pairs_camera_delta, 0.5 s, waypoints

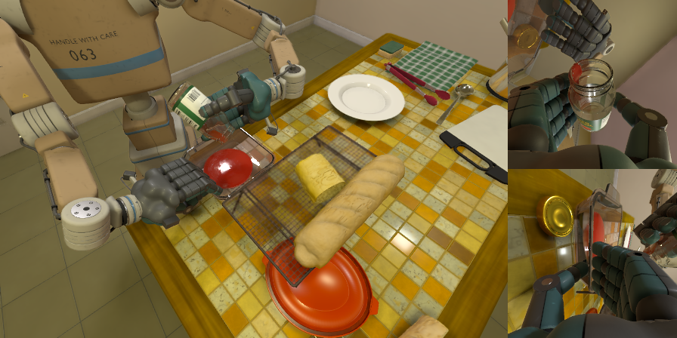R -134 43 624, 64 -22 74, 33 -79 -51, 5, tips 0 -21 180, 43 10 183, 14 10 183, -14 10 183, -43 10 183. L -115 -130 570, -84 43 -34, 35 -4 -93, 67, tips 0 48 180, 43 -45 184, 14 -45 184, -14 -45 184, -43 -45 184. Camera 588, -4 -58 -81

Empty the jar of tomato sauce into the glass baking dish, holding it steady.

R: position x=+0 y=+1 z=+1 rotation rx=-0.2 ry=+0.2 rz=-0.2 grip=-5 thumb thumb_x=+0 thumb_y=+6 thumb_z=-1 index index_x=+0 index_y=-4 index_z=-1 middle middle_x=+0 middle_y=-4 middle_z=-1 ring ring_x=+0 ring_y=-7 ring_z=-4 little little_x=+0 little_y=-3 little_z=-1 | L: position x=-22 y=-6 z=+16 rotation rx=-13.0 ry=+14.9 rz=-9.5 grip=-15 thumb thumb_x=+0 thumb_y=-19 thumb_z=-3 index index_x=+0 index_y=+9 index_z=-1 middle middle_x=+0 middle_y=+9 middle_z=-1 ring ring_x=+0 ring_y=+9 ring_z=-1 little little_x=+0 little_y=+9 little_z=-1
